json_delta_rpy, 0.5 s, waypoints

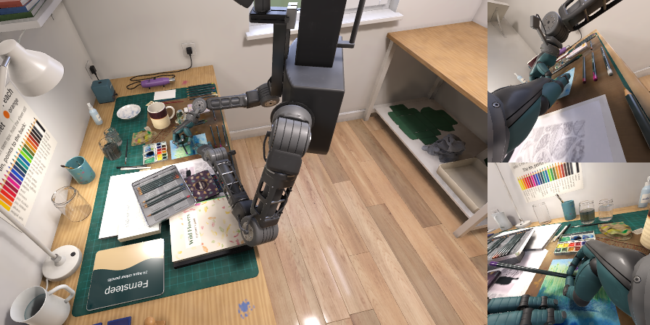R 556 -31 760, -25 67 -70, 94 34 -1, 0, tips 16 36 106, 20 52 108, 6 45 63, -10 43 56. L 424 -3 726, 19 -18 -97, -71 66 -26, 21, tips 55 -104 75, 24 -133 108, 5 -146 109, -16 -135 107. Base. Camera 23 804 1678, 18 -64 -75, -98 -22 -5

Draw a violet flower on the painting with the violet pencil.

{"right": {"position": {"x": 0.2, "y": -0.7, "z": -1.2}, "rotation": {"roll": 0.1, "pitch": 0.1, "yaw": 0.0}, "thumb": {"thumb_x": 4.1, "thumb_y": 18.0, "thumb_z": -11.0}, "index": {"index_x": 2.9, "index_y": -15.9, "index_z": -11.8}, "middle": {"middle_x": 0.0, "middle_y": 0.1, "middle_z": 0.0}, "ring": {"ring_x": 0.0, "ring_y": 0.1, "ring_z": 0.0}}, "left": {"position": {"x": -4.1, "y": 2.6, "z": -11.1}, "rotation": {"roll": 2.1, "pitch": 2.4, "yaw": 0.1}, "grip": 0.06, "thumb": {"thumb_x": 0.0, "thumb_y": -0.1, "thumb_z": 0.0}, "index": {"index_x": 0.1, "index_y": 8.8, "index_z": 7.0}, "middle": {"middle_x": -0.1, "middle_y": 1.7, "middle_z": 1.5}, "ring": {"ring_x": 0.1, "ring_y": 3.3, "ring_z": 2.6}}}
